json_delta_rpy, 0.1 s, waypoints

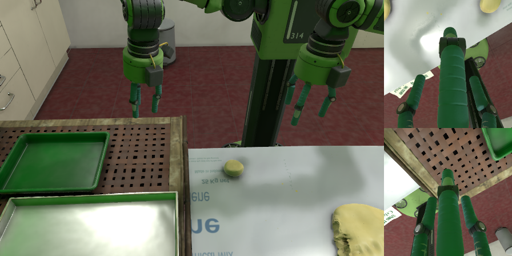R 348 -467 187, 0 -12 -99, 0 -99 12, 43. L 405 -106 208, 3 -4 -100, -12 -99 4, 77. Camera 903 -370 611, -75 3 -67, 4 100 0

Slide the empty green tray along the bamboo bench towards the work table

{"right": {"position": {"x": 8.5, "y": -66.1, "z": -60.0}, "rotation": {"roll": -7.1, "pitch": 0.2, "yaw": 0.0}}, "left": {"position": {"x": -5.4, "y": -57.8, "z": -50.0}, "rotation": {"roll": -2.9, "pitch": -2.8, "yaw": -6.4}}}
